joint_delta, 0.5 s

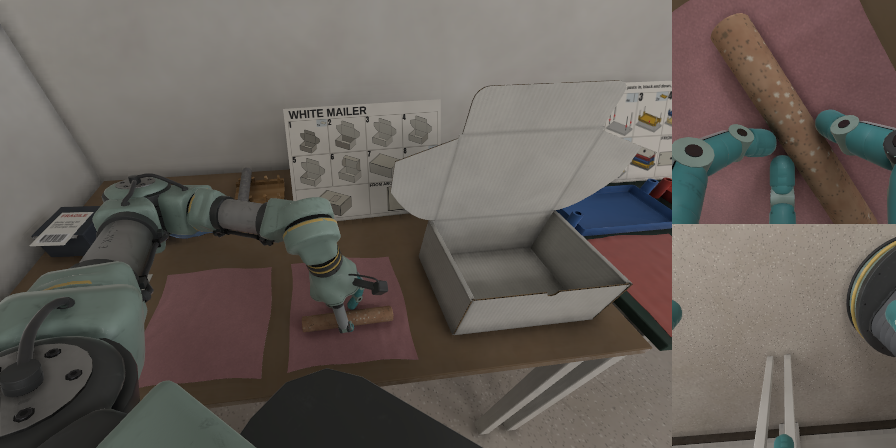R joints 78 24 80 118 40 139 -104, 172 -585 117, 0 0 -100, 0 100 0, 142, tips 0 -82 147, 71 41 147, -71 41 147. L joints 67 55 -78 134 -139 96 -97, 383 182 29, 14 -21 -97, -83 -56 0, 26, tips 0 33 147, 9 -10 143, -14 -10 144. Torso joints 307. Base. Head 30 42. Camera 97 41 549, 64 37 -67, 50 -87 0

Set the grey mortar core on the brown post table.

L500500500501500500500524t500501500i520493503m485493502 B500500500
